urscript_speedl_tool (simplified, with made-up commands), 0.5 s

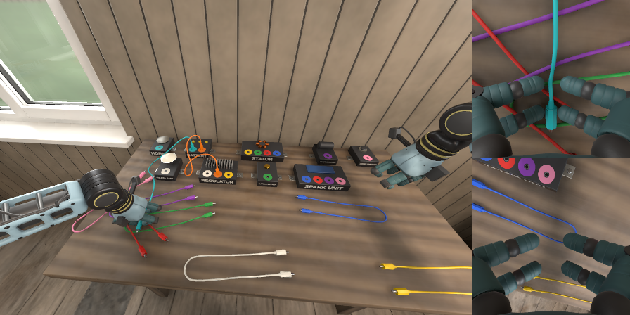R 412 380 315, -5 98 17, 96 0 27, 22, tips 19 -19 109, 19 20 109, -19 19 109, -19 -19 109. L -296 532 288, 0 98 21, 100 0 0, 15, tips 19 17 108, 19 -15 108, -19 -15 107, -19 15 107. Base. Camera 527, 0 68 74, 100 0 0

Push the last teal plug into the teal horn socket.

right: speedl(in_tool([0.000, 0.000, 0.000, 0.00, 0.00, 0.00]), a=5)
right: rq_move(203)
right: set_thumb([0.000, 0.000, 0.000])
right: set_index([0.000, 0.000, 0.000])
right: set_middle([0.000, 0.000, 0.000])
right: set_ring([0.000, 0.000, 0.000])
left: speedl(in_tool([0.007, -0.001, -0.037, 0.00, 0.00, 0.00]), a=5)
left: rq_move(202)
left: set_thumb([0.000, -0.004, 0.001])
left: set_index([0.000, 0.003, 0.001])
left: set_middle([0.000, 0.000, 0.002])
left: set_ring([0.000, -0.001, 0.000])
set_base([0.000, 0.000, 0.000])
